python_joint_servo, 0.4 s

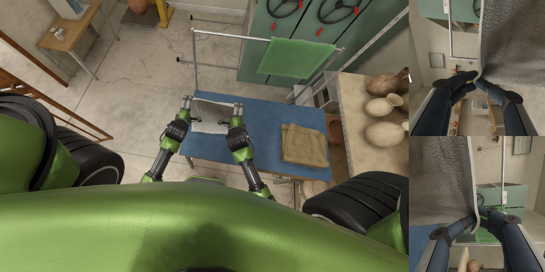R joints -31 -19 121 -25 -63 35, 519 -88 1152, 100 0 -6, 6 0 100, 0, tips 0 -7 143, 12 7 145, -12 6 145. L joints -16 -24 124 -14 -56 19, 518 157 1151, 100 0 -6, -6 0 -100, 0, tips 0 5 142, 12 -6 145, -12 -6 145. Torso joints 827. Base. Camera 86 9 1806, 35 6 -93, 16 -99 0
right.servo_j([-0.546, -0.329, 2.111, -0.439, -1.092, 0.615])
right.gripper.move(0.000)
right.move_thumb(0.000, -0.007, 0.143)
right.move_index(0.012, 0.007, 0.145)
right.move_middle(-0.012, 0.006, 0.145)
left.servo_j([-0.287, -0.412, 2.168, -0.251, -0.982, 0.339])
left.gripper.move(0.000)
left.move_thumb(0.000, 0.005, 0.142)
left.move_index(0.012, -0.006, 0.145)
left.move_middle(-0.012, -0.006, 0.145)
torso.move(0.827)
base.move(0.000, 0.000, 0.000)

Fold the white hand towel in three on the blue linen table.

right.servo_j([-0.457, -0.207, 1.972, -0.318, -1.142, 0.502])
right.move_thumb(0.000, 0.011, 0.132)
right.move_index(0.012, -0.009, 0.137)
right.move_middle(-0.012, -0.010, 0.138)
left.servo_j([-0.231, -0.273, 2.029, -0.165, -1.080, 0.258])
left.move_thumb(0.000, -0.012, 0.133)
left.move_index(0.012, 0.008, 0.138)
left.move_middle(-0.012, 0.008, 0.138)
